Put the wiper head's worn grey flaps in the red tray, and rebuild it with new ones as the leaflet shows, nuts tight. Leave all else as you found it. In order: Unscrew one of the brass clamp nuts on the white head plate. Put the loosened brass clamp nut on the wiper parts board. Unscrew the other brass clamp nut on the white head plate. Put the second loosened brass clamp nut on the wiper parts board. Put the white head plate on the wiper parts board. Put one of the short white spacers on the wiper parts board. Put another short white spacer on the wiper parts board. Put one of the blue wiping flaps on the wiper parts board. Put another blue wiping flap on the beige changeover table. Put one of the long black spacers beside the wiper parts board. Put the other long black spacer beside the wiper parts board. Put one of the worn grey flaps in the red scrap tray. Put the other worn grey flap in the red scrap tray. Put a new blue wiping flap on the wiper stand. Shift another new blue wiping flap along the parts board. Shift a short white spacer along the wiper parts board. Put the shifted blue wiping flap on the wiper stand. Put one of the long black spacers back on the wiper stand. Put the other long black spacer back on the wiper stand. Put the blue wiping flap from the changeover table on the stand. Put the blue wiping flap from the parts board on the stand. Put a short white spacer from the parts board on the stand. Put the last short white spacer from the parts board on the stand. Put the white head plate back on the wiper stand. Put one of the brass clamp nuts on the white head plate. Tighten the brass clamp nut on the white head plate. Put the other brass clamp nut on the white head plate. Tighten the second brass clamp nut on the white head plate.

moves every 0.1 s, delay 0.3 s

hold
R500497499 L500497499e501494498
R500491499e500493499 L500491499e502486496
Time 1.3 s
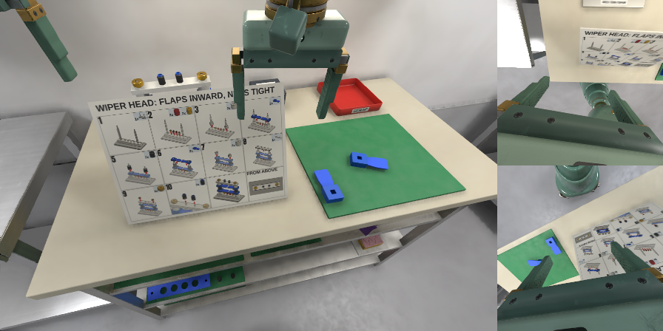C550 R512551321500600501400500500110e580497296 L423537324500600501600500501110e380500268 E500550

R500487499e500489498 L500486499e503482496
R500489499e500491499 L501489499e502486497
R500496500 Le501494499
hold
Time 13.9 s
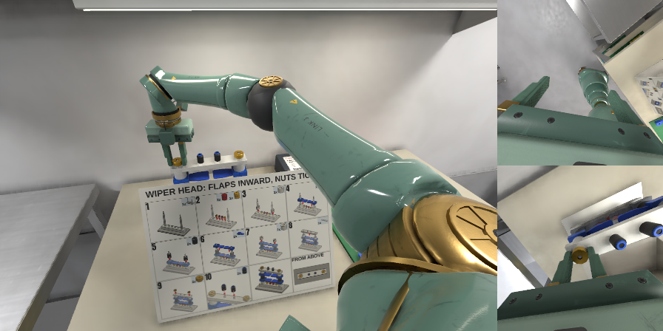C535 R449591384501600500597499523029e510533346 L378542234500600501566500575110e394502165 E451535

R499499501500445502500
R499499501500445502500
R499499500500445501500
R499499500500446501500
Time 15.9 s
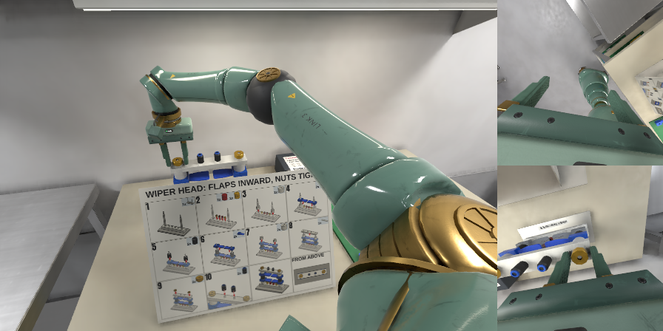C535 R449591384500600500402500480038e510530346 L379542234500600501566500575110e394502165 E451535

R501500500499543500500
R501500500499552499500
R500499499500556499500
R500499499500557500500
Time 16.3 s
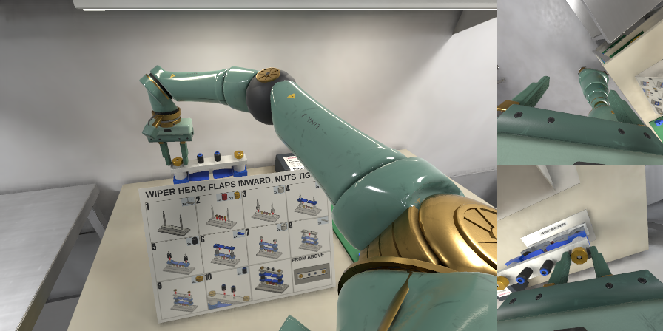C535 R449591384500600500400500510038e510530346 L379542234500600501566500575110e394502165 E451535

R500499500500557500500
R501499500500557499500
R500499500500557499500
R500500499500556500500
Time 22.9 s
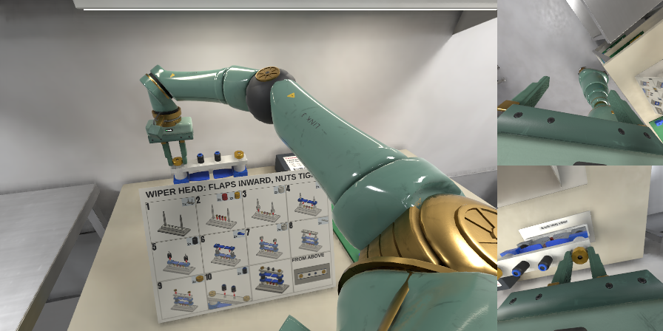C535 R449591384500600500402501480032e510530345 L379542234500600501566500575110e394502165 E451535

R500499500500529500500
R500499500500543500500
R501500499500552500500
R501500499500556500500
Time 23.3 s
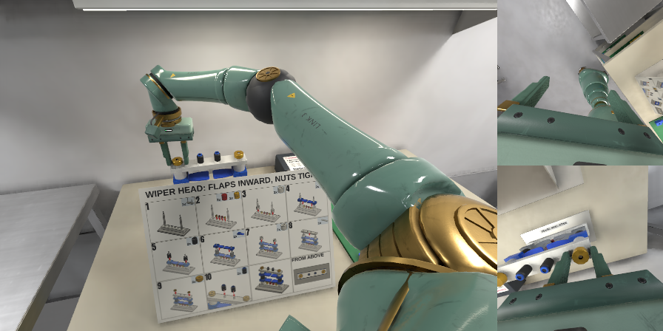C535 R449591384500600500400500502038e510530345 L379542234500600501566500575110e394502165 E451535

R500499500500557500500
R500499500499557499500
R500500499500556499500
R500500500500556500500
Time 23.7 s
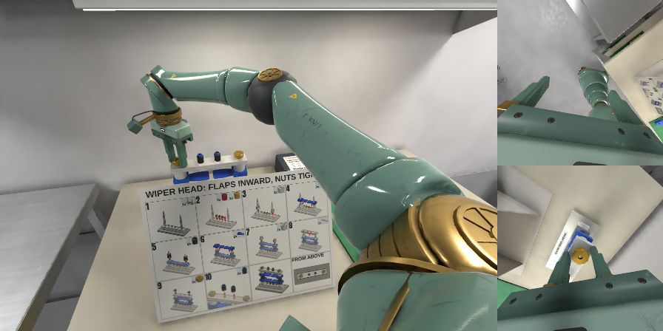C535 R449591384500600500425500566038e511530346 L378542234500600501566500575110e394502165 E451535

R501499500500556500500
R501499500500557500500
R500500499500557499500
R500500500500557499500
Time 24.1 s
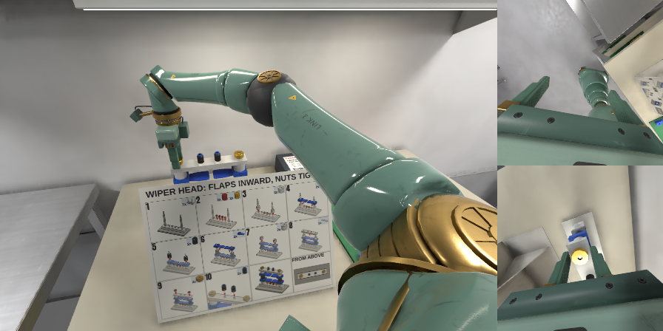C535 R449591384500600500511500599038e511531346 L378542234500600501566500575110e394502165 E451535

R500499500500556500500
R501499500500557500500
R501500500500557499500
R500500499500556499500
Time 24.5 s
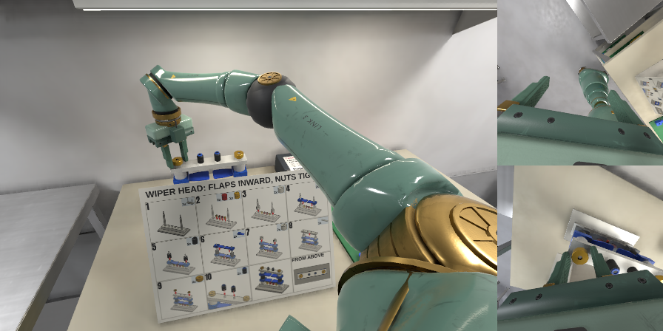C535 R449591384500600500576500565038e511532346 L379542234500600501566500575110e394502165 E451535

R500499499500557499500
R501499499500557500500
R501500500500557500500
R501500500500556499500
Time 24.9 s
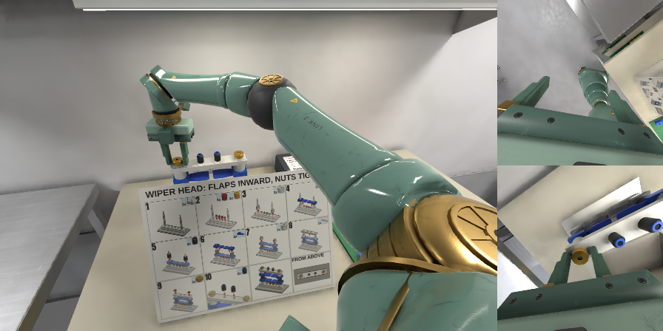C535 R449591384500600500599500485038e511533346 L379542234500600501566500575110e394502165 E451535

R500499499500556499500
R500499499500557500500
R500499500500557500500
R501500500500557500500
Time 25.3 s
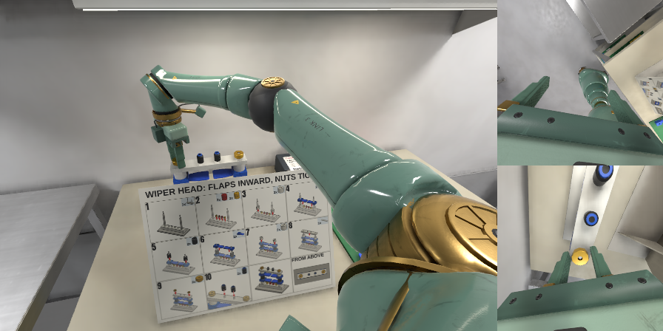C535 R449591384500600500553500415038e511534346 L378542234500600501566500575110e394502165 E451535

R500500499499555500500
R501500500499547500500
R500499500500536500500
R501499500500520499500
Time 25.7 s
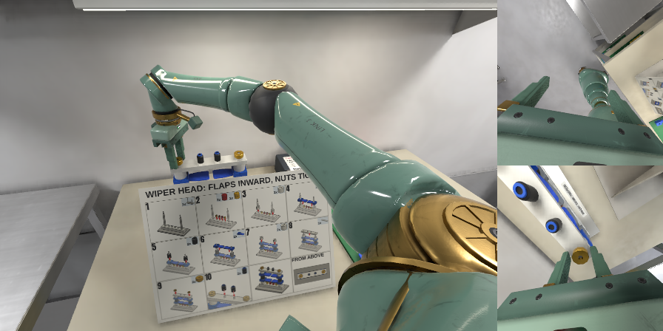C535 R449591384500600500471500404038e511535347 L378542234500600501566500575110e394502165 E451535

R500499499500507500500
hold
hold
R501500500500499500462
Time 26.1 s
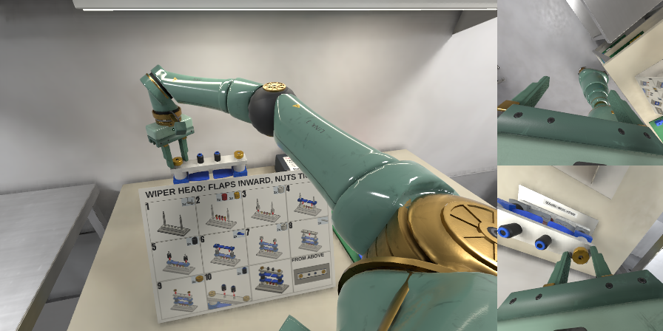C535 R449591384500600500432500427038e511536347 L379542234500600501566500575110e394502165 E451535

hold
hold
hold
R501500500500498500500
R501500500500486500500
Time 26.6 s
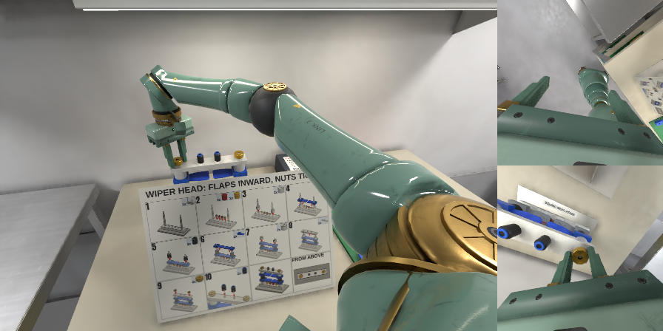C535 R449591384500600500433500426029e512536347 L379542234500600501566500575110e394502165 E451535

R501500500500471500500
R501500500500458500500
R501500500500448500500
R501500500500444501500
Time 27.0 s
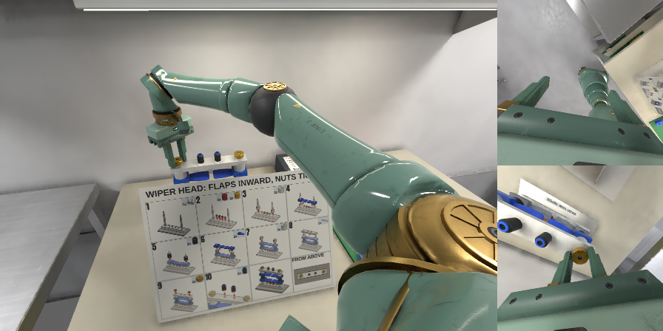C535 R449591384500600500450500413029e512536347 L379542234500600501566500575110e394502165 E451535

R501500500500444501500
R501500500500443501500
R501500500501443500500
R501500500501444500500
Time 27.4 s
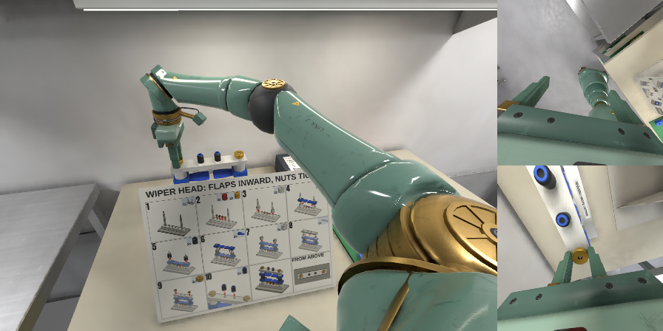C535 R449591384500600500518500402029e511535347 L379542234500600501566500575110e394502165 E451535

R501500500500443501500
R501500500500443501500
R501500500501443501500
R501500500501443501500
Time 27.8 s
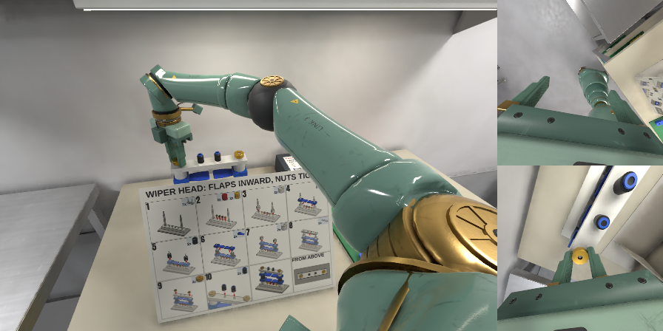C535 R449591384500600500591500459029e511533346 L379542234500600501566500575110e394502165 E451535

R501500500500443501500
R501500500500443501500
R501500500500443501500
R501500500500444501500
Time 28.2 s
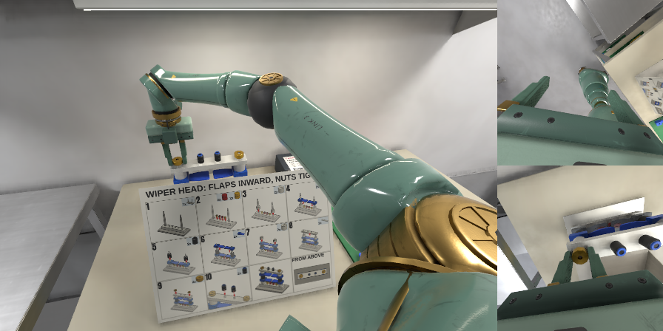C535 R449591384501600500591499542029e511532346 L379542234500600501566500575110e394502165 E451535

R501500500500444501500
R501500500499443501500
R501500500499443501500
R501500500500443501500
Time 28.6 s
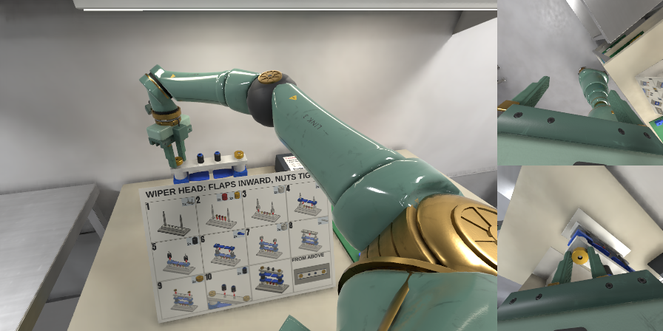C535 R449591384500600501528499596029e511531346 L379542234500600501566500575110e394502165 E451535

R501500500500444501500
R501500500500443500500
R501500500500443500500
R501500500500443500500
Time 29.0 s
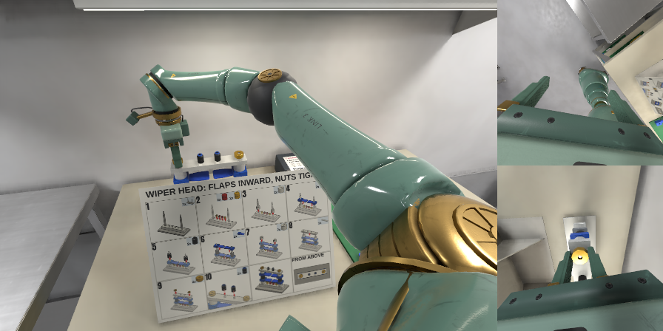C535 R449591384500600500446500584029e511530346 L379542234500600501566500575110e394502165 E451535

R501500500500445500500
R501500500500453501500
R501500500500464501500
R501500500500479500500
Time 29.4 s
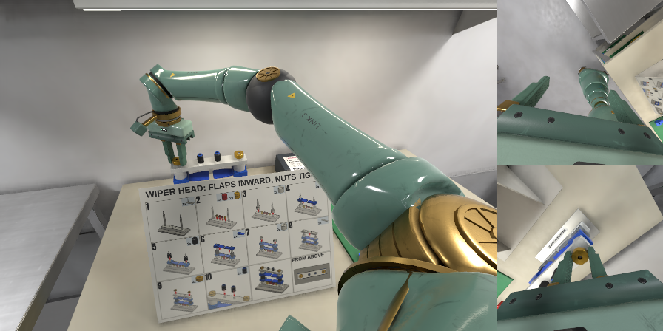C535 R449591384500600500403500524029e510530345 L379542234500600501566500575110e394502165 E451535

R501500500500493500515
R501500500500499500509
R500499500500502501500
R500499499500515500500
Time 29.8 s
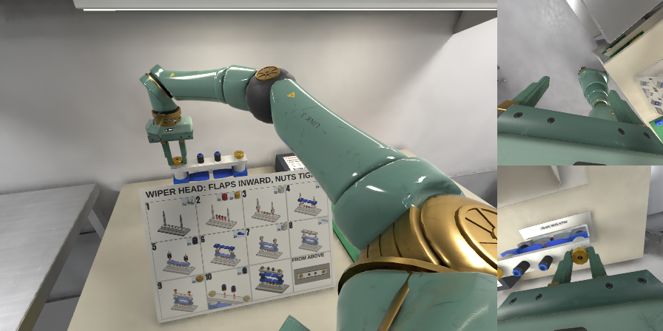C535 R450591384501600500402501480044e510529345 L379542234500600501566500575110e394502165 E451535

R500499499500529500500
R500499500500542500500
R500499500500552500500
R500500499500556500500
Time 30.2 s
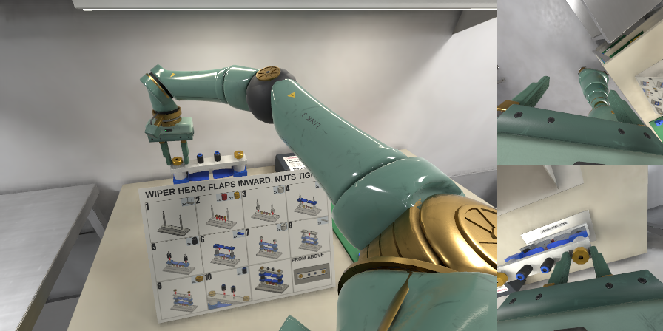C535 R449591384500600500400500495038e510529345 L378542234500600501566500575110e394502165 E451535

R501500499500557499500
R501500500500557499500
R500499500500556500500
R500499500500556500500
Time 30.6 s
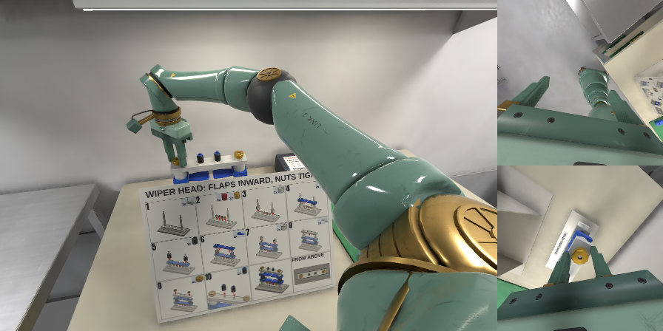C535 R449591384500600500425500566038e511530346 L379542234500600501566500575110e394502165 E451535

R501499500500557500500
R500500500500557500500
R500500499500557500500
R501500499500557499500
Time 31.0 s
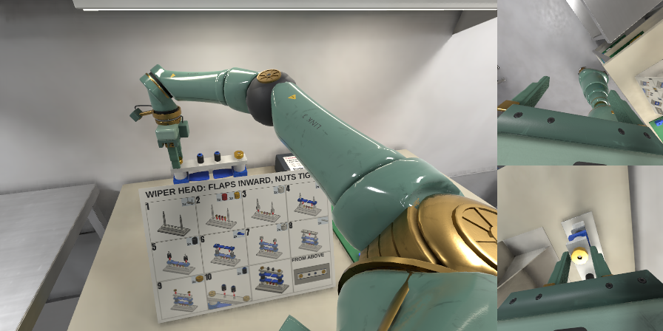C535 R449591384500600500512500599038e511531346 L379542234500600501566500575110e394502165 E451535

R501499500500556499500
R500499500500556500500
R500500500500557500500
R501500499500557500500
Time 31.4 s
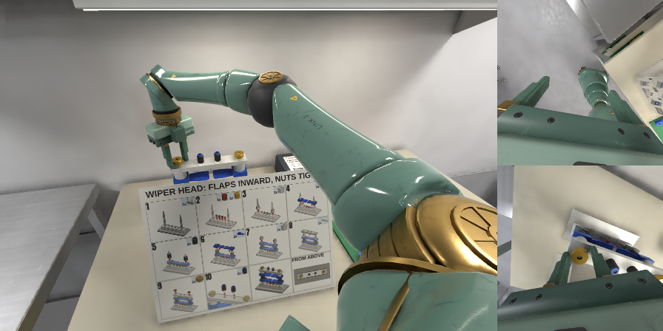C535 R450591384500600500576500565038e511532346 L378542234500600501566500575110e394502165 E451535

R500499499500557499500
R500499500500556499500
R500499499500556500500
R501500500500557500500
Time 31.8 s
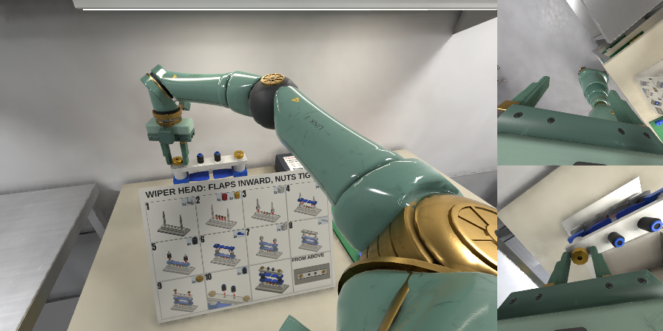C535 R450591384500600500599500484038e511533346 L379542234500600501566500575110e394502165 E451535

R501500500499557500500
R500500499499556499500
R500499499500557499500
R500499500500557499500
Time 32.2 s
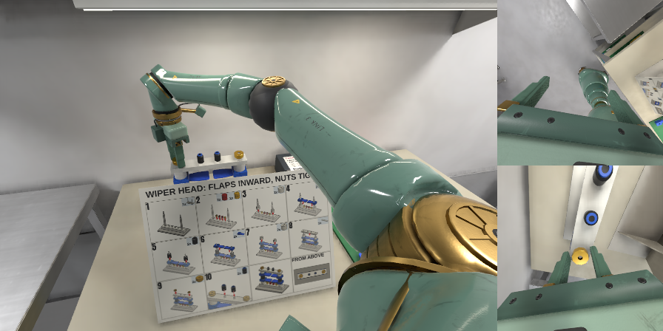C535 R449591384500600500553500415038e511534346 L378542234500600501566500575110e394502165 E451535

R501500500500555500500
R501500499500547500500
R501500500500536500500
R500499500500520500500
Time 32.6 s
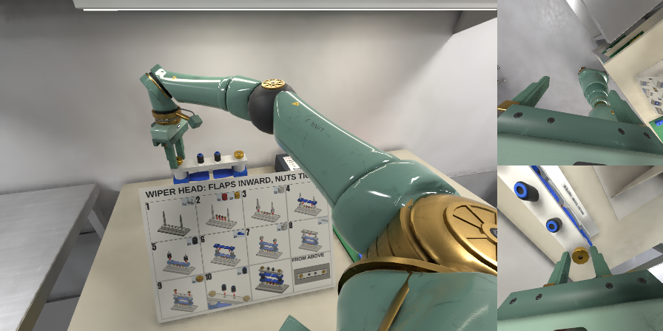C535 R449591384500600500471500404038e511535346 L379542234500600501566500575110e394502165 E451535

R500499500500507500500
hold
hold
R501499499500499500462
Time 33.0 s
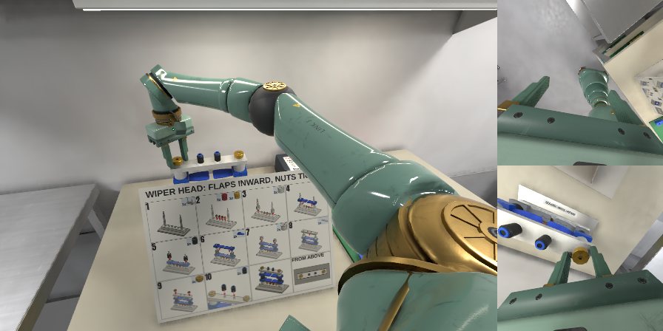C535 R449591384500600500432500426038e511536347 L379542234500600501566500575110e394502165 E451535

hold
R501500500500500500500
hold
R501500500500498500500
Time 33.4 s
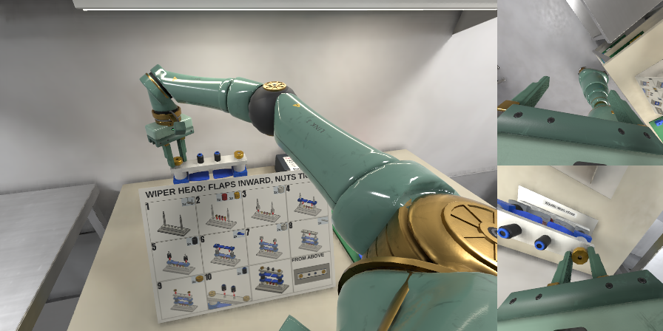C535 R449591384500600500433500426029e511536347 L379542234500600501566500575110e394502165 E451535

R501500500500486500500
R501500500500471500500
R501500500500457500500
R501500500500448501500
R501500500500444501500
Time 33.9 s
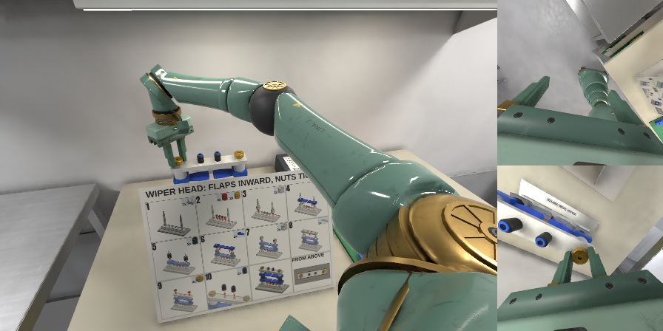C535 R449591384500600500450500413029e511535347 L379542234500600501566500575110e394502165 E451535

R501500500500444501500
R501500500500443500500
R501500500500443500500
R501500500500443501500
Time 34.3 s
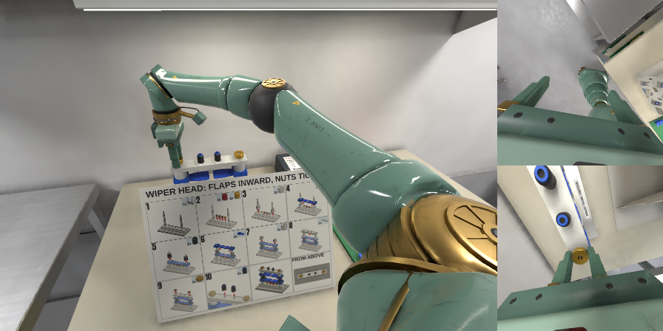C535 R449591384500600500518500402029e511534347 L379542234500600501566500575110e394502165 E451535

R501500500500443501500
R501500500501443501500
R501500500501444501500
R501500500500444501500
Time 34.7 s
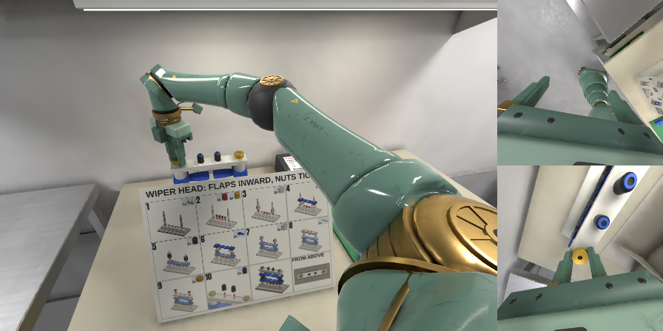C535 R449591384500600499586500450029e511533346 L379542234500600501566500575110e394502165 E451535

R501500500500443501500
R501500500500443501500
R501500500500443501500
R501500500500443501500
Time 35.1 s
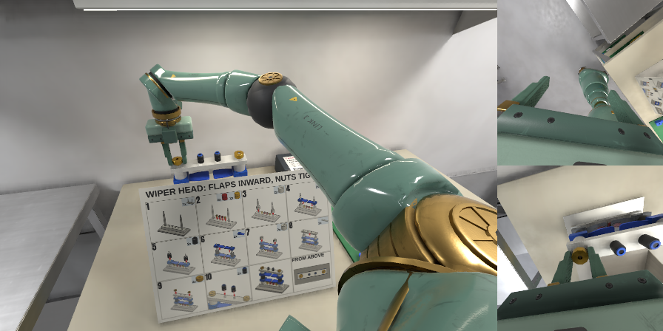C535 R449591384501600500591499542029e511532346 L379542234500600501566500575110e394502165 E451535

R501500500500443501500
R501500500499443501500
R501500500499444501500
R501500500500444501500
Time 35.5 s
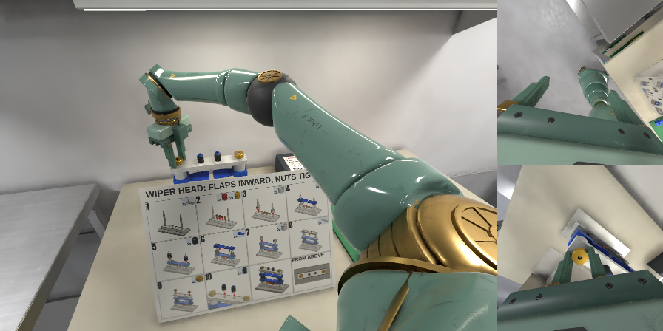C535 R449591384501600501537499593029e511531346 L379542234500600501566500575110e394502165 E451535

R501500500500443501500
R501500500500443500500
R501500500500444500500
R501500500500444501500
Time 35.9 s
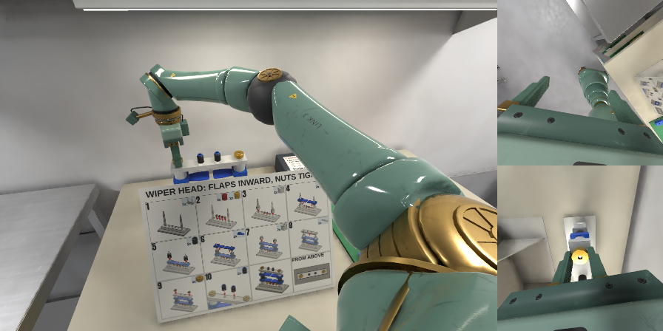C535 R449591384500600500455500589029e511530346 L379542234500600501566500575110e394502165 E451535

R501500500500445501500
R501500500500452500500
R501500500500463500500
R501500500500480500500
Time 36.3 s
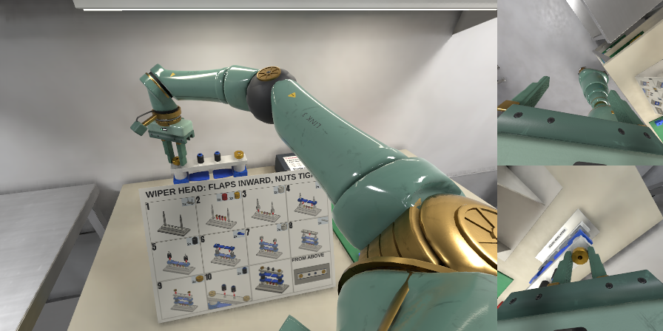C535 R449590384500600500401500515029e511529346 L379542234500600501566500575110e394502165 E451535

R501500500500493500514
R501500500500499500509
hold
hold
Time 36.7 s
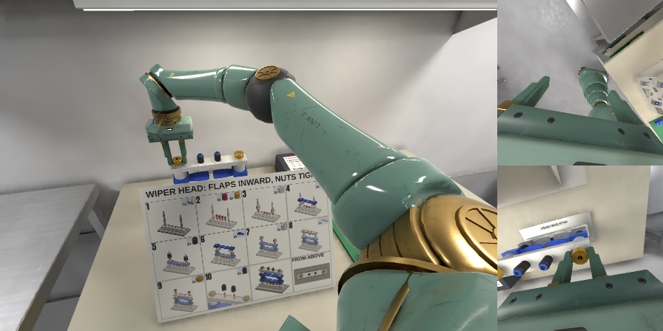C535 R449590384500600500402500480038e510529345 L379542234500600501566500575110e394502165 E451535

R500499499500502500500
R500499499500514500500
R500499500500529500500
R500499500500543500500
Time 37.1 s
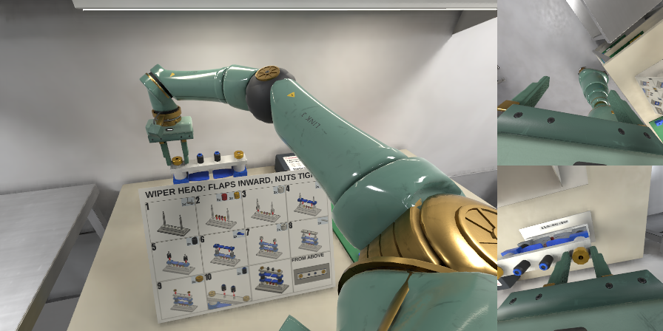C535 R450591384501600500402500480038e510529345 L379542234500600501566500575110e394502165 E451535

R500499500500552500500
R501500499500556500500
R501500499500557500500
R500500500500557500500
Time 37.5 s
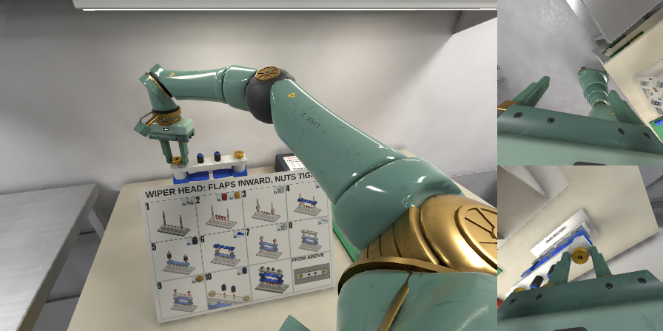C535 R449590384500600500408500539038e510530345 L379542234500600501566500575110e394502165 E451535

R500500500500557500500
R500499500500557499500
R501499500500557499500
R501499500500557500500
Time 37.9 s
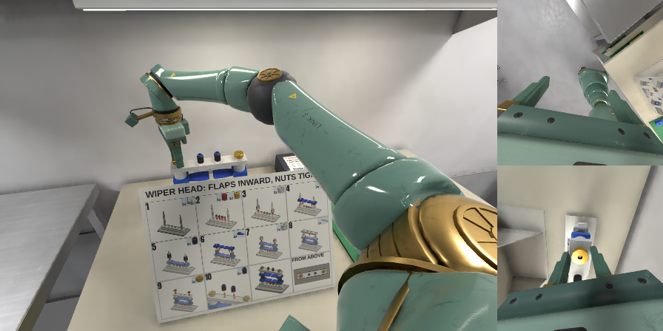C535 R449591384500600500460500592038e511530346 L378542234500600501566500575110e394502165 E451535

R501500499500557500500
R500500499500557500500
R500499500500557499500
R500499500500557499500
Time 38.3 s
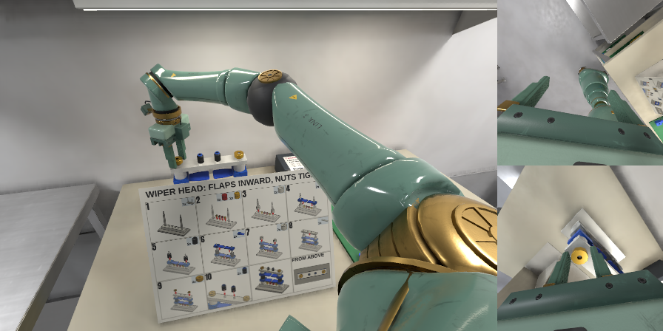C535 R450590384500600500543500590038e511531346 L379542234500600501566500575110e394502165 E451535

R500500499500557500500
R501500499500557500500
R501499500500558500500
R500499500500557499500
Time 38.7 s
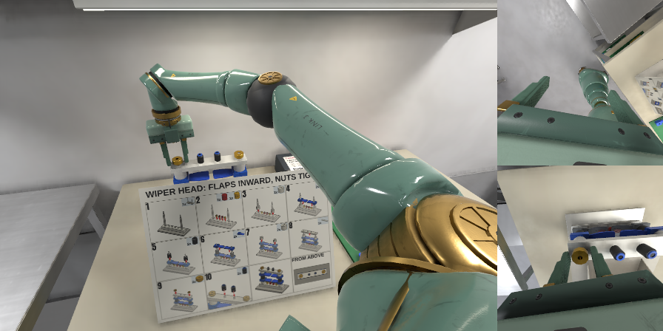C535 R449591384500600500599500515038e511532346 L379542234500600501566500575110e394502165 E451535

R500500499499555499500
R500500499500548500500
R501500500500537500500
R501499500500520500500
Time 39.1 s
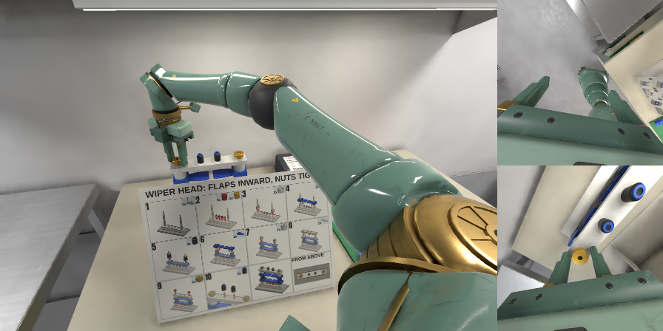C535 R449590384500600500582500443038e511533346 L378542234500600501566500575110e394502165 E451535

hold
R500499500500501500500
hold
hold
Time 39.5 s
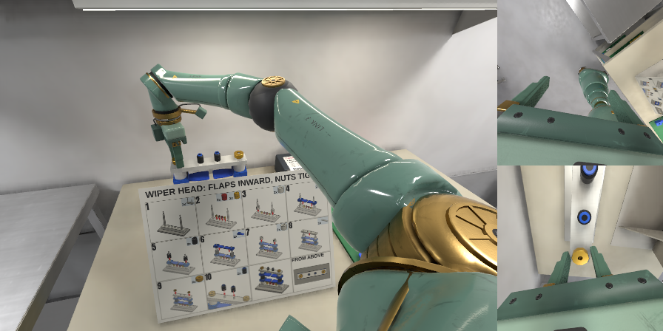C535 R449590384500600500549500413038e511534346 L378542234500600501566500575110e394502165 E451535

R501500499500500500462
hold
hold
hold
R500499500500497500500
